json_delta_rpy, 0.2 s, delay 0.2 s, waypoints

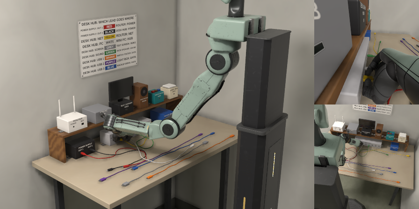R 735 -83 806, 52 -22 -83, -30 -95 6, 1, tips 17 42 128, 24 70 132, 8 54 76, -14 51 67. Base. Camera -765 1601 1760, 56 -76 -32, -80 -59 0

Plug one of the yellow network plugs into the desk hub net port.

{"arm": {"position": {"x": -2.0, "y": 1.3, "z": 3.8}, "rotation": {"roll": 0.0, "pitch": -0.3, "yaw": 1.1}, "grip": 0.03, "thumb": {"thumb_x": 0.0, "thumb_y": -1.8, "thumb_z": 0.0}, "index": {"index_x": -0.1, "index_y": 0.0, "index_z": 0.0}, "middle": {"middle_x": 0.0, "middle_y": -1.5, "middle_z": 0.5}, "ring": {"ring_x": 0.0, "ring_y": 0.0, "ring_z": -0.1}}, "base": {"forward": 0.5, "left": 0.0, "turn_left": 0.0}}
